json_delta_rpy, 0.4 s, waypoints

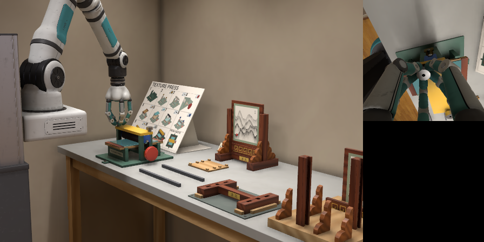R 454 251 139, 0 0 -100, 43 -90 0, 18, tips 0 -17 146, 17 -6 147, 11 14 147, -10 14 146, -17 -6 146. Base. Camera -465 -1582 494, 55 82 -17, 83 -56 0

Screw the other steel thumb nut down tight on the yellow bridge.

{"arm": {"position": {"x": 0.3, "y": 0.2, "z": 0.9}, "rotation": {"roll": -0.2, "pitch": 0.0, "yaw": -48.1}, "grip": 0.02, "thumb": {"thumb_x": 0.0, "thumb_y": 14.1, "thumb_z": -7.9}, "index": {"index_x": -21.1, "index_y": 5.4, "index_z": -12.2}, "middle": {"middle_x": -14.3, "middle_y": -17.4, "middle_z": -13.8}, "ring": {"ring_x": 12.1, "ring_y": -17.0, "ring_z": -12.2}, "little": {"little_x": 20.0, "little_y": 5.4, "little_z": -12.9}}, "base": {"forward": 0.0, "left": -0.1, "turn_left": 0.0}}
